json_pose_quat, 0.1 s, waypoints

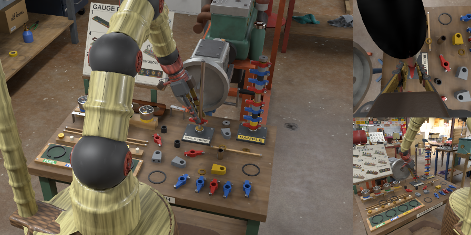R 700 10 862, 8 -43 -90, -98 -18 0, 25. Camera -550 -412 1806, 75 31 -59, 39 -92 2
{"arm": {"position": [0.700, 0.010, 0.862], "rotation": [0.144, 0.748, -0.624, 0.174], "gripper": 0.025}}

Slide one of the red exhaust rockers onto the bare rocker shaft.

{"arm": {"position": [0.700, 0.010, 0.851], "rotation": [0.141, 0.749, -0.624, 0.174], "gripper": 0.015}}
